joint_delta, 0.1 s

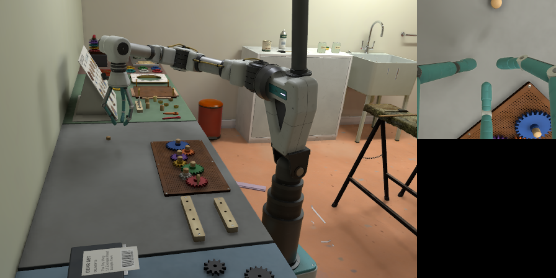R joints 101 60 -80 84 -90 103 18, 587 -347 106, -1 1 -100, -99 -12 1, 32, tips 0 -22 199, 19 11 200, -19 11 199. Torso joints 242. Base. Camera 795 1098 625, -35 -86 -37, -93 35 6

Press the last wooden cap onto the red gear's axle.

R490502497406473483400499t500500500i500500500m500500500
